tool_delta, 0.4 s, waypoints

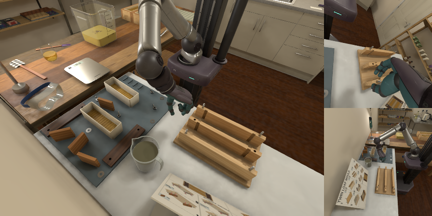R 87 465 385, 1 99 -16, 97 3 24, 26, tips 15 26 124, 24 67 125, 6 67 125, -10 41 65, -21 39 59. Base. Camera 625, 4 76 65, 100 -5 0

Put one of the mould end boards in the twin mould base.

R526329501512489559500t500500500i500500500m500500500r500500500l500500499 B500500500
